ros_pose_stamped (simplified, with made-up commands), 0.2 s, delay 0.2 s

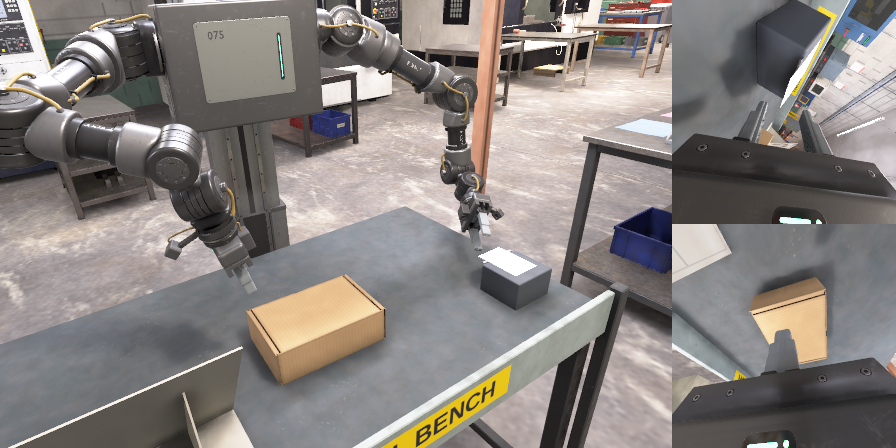R 472 -139 201, -1 26 -96, -100 -4 0, 0. L 397 491 92, 84 -46 -30, 37 6 93, 46. Base. Camera 1191 -257 680, -82 35 -45, 41 91 -5
right_pose: {position: {x: 0.4718, y: -0.1393, z: 0.2009}, orientation: {x: -0.716, y: 0.686, z: 0.097, w: 0.091}}
right_gripper: {position: 0.0000}
left_pose: {position: {x: 0.3971, y: 0.4911, z: 0.0916}, orientation: {x: 0.643, y: 0.488, z: 0.241, w: 0.538}}
left_gripper: {position: 0.0463}
base: {forward: 0.0000, left: 0.0000, turn_left: 0.000}

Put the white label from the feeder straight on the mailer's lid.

right_pose: {position: {x: 0.4716, y: -0.1391, z: 0.2011}, orientation: {x: -0.716, y: 0.686, z: 0.097, w: 0.091}}
right_gripper: {position: 0.0001}
left_pose: {position: {x: 0.4170, y: 0.4873, z: 0.0903}, orientation: {x: 0.643, y: 0.488, z: 0.241, w: 0.538}}
base: {forward: 0.0001, left: 0.0000, turn_left: 0.000}
